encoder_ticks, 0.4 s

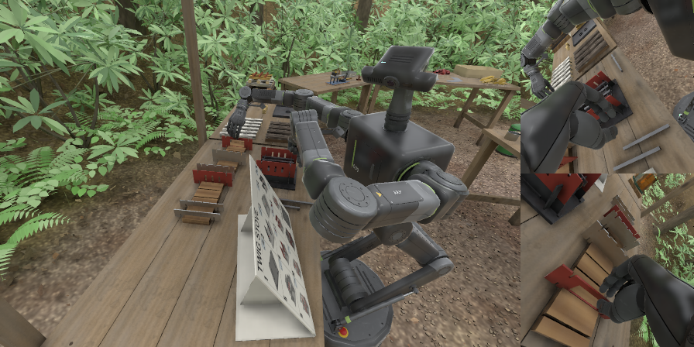R joints 100 77 -95 54 134 -82 -101, 475 -576 87, 22 0 -98, 33 94 7, 10, tips 15 33 124, 21 58 126, 4 58 125, -12 60 121, -28 61 109. L joints 108 18 -80 113 114 -60 -14, 288 -98 201, -1 -4 -100, 34 94 -4, 13, tips 15 -33 124, 23 -60 125, 6 -61 126, -10 -40 66, -22 -39 59. Torso joints 206. Base. Camera 577 595 644, -17 -81 -56, -98 18 4
3185,2925,972,2660,3572,1117,896,10,15,33,124,21,58,126,4,58,125,-12,60,121,-28,61,109,3282,2250,1141,3339,3342,1369,1891,13,15,-33,124,23,-60,125,6,-61,126,-10,-40,66,-22,-39,59,206,0,0,2048

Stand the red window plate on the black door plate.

3163,2924,971,2658,3582,1131,881,0,15,39,124,21,50,126,4,51,125,-12,53,121,-28,53,109,3282,2251,1141,3340,3343,1369,1891,13,15,-33,124,23,-60,125,6,-61,126,-10,-40,66,-21,-39,59,207,0,0,2048
